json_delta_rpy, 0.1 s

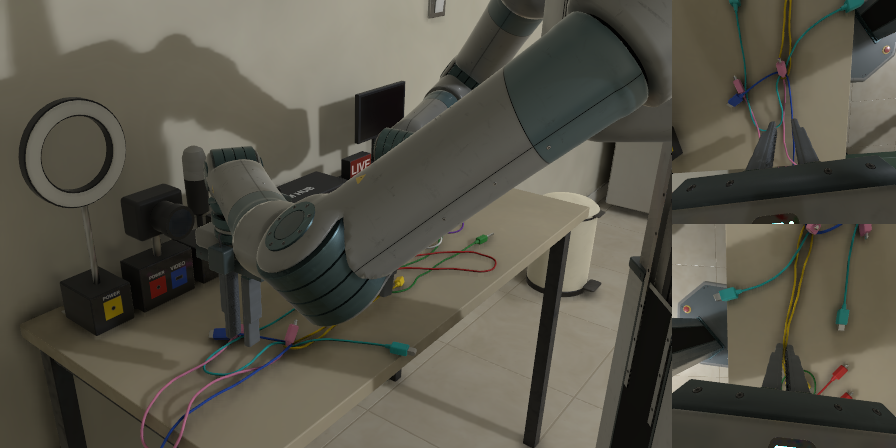R 320 -254 801, 8 8 -99, 71 -71 0, 6. L 547 -40 844, 1 0 -100, -81 59 -1, 27. Base. Camera 397 848 1425, 1 -91 -41, -100 -1 0

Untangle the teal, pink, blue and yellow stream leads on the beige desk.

{"left": {"position": {"x": -9.3, "y": -9.4, "z": 2.4}, "rotation": {"roll": 0.1, "pitch": 0.1, "yaw": -1.1}, "grip": 0.24}}
